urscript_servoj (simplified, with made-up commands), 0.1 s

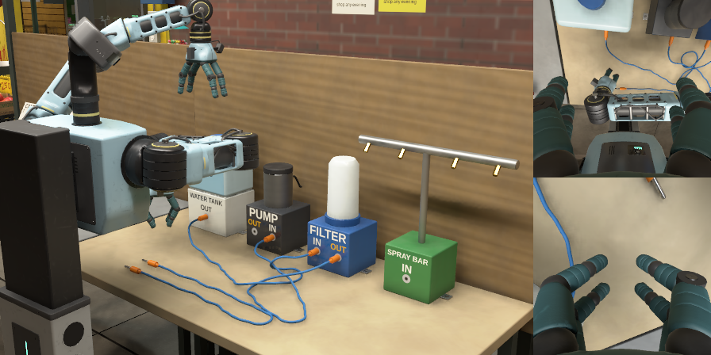R joints 86 3 -95 98 85 -85 -45, 345 82 90, 0 0 -100, -77 64 0, 29, tips 19 -23 131, 19 23 131, -19 23 131, -19 -23 131. L joints 146 -5 -130 47 -24 105 -50, 468 17 456, 0 0 -100, 0 -100 0, 112, tips 19 66 131, 19 -66 131, -19 -66 131, -19 66 131. Torso joints 720. Base. Camera -929 -1292 735, 76 59 -27, 61 -79 -1
right: servoj([1.5095, 0.0495, -1.6611, 1.7168, 1.4922, -1.4912, -0.7785])
right: rq_move(188)
right: set_thumb([0.019, -0.023, 0.131])
right: set_index([0.019, 0.023, 0.131])
right: set_middle([-0.019, 0.023, 0.131])
right: set_ring([-0.019, -0.023, 0.131])
left: servoj([2.5461, -0.0852, -2.2627, 0.8151, -0.4138, 1.8399, -0.8769])
left: rq_move(0)
left: set_thumb([0.019, 0.066, 0.131])
left: set_index([0.019, -0.066, 0.131])
left: set_middle([-0.019, -0.066, 0.131])
left: set_ring([-0.019, 0.066, 0.131])
set_torso([0.720])
set_base([0.000, 0.000, 0.0000])

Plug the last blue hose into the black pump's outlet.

right: servoj([1.5082, 0.0102, -1.6712, 1.8457, 1.5032, -1.5207, -0.9691])
